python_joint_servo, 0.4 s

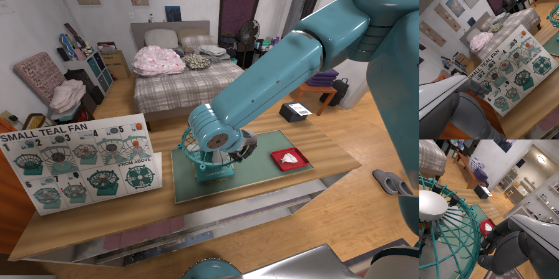R joints 132 15 -126 124 97 -94 168, 400 -181 195, 3 -9 -100, 30 -95 9, 12, tips 15 33 124, 24 60 125, 6 61 125. L joints -5 64 68 138 89 -111 24, 300 427 317, 0 0 -100, -100 0 0, 96, tips 15 12 123, 21 -106 124, 4 -106 125. Torso joints 273. Base. Head -14 46. Camera 160 -20 550, 68 -17 -72, -25 -97 0
right.servo_j([2.306, 0.267, -2.195, 2.165, 1.692, -1.641, 2.933])
right.gripper.move(0.012)
right.move_thumb(0.015, 0.033, 0.124)
right.move_index(0.024, 0.060, 0.125)
right.move_middle(0.006, 0.061, 0.125)
left.servo_j([-0.091, 1.108, 1.192, 2.404, 1.556, -1.945, 0.425])
left.gripper.move(0.096)
left.move_thumb(0.015, 0.012, 0.123)
left.move_index(0.021, -0.106, 0.124)
left.move_middle(0.004, -0.106, 0.125)
torso.move(0.273)
base.move(0.000, 0.000, 0.000)
head.move(-0.250, 0.799)

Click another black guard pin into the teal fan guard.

right.servo_j([2.323, 0.275, -2.184, 2.167, 1.706, -1.651, 2.920])
right.gripper.move(0.019)
right.move_thumb(0.015, 0.030, 0.124)
right.move_index(0.024, 0.063, 0.125)
right.move_middle(0.006, 0.064, 0.125)
